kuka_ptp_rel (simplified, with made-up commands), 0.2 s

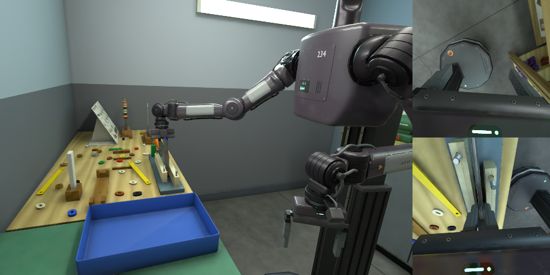R joints 46 11 28 42 -1 -99 54, 602 -392 880, -8 28 -96, -98 -19 3, 12. L joints -48 -3 2 136 8 -88 58, 223 239 850, 0 0 -100, 93 -36 0, 110. Torso joints 809. Base. Camera 577 687 1252, -16 -95 -26, -99 15 5

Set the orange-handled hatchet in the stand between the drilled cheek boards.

R: PTP_REL {A1 0.07, A2 0.08, A3 -0.02, A4 -1.03, A5 0.04, A6 0.92, A7 -0.07}
R: GRIP(0.1)
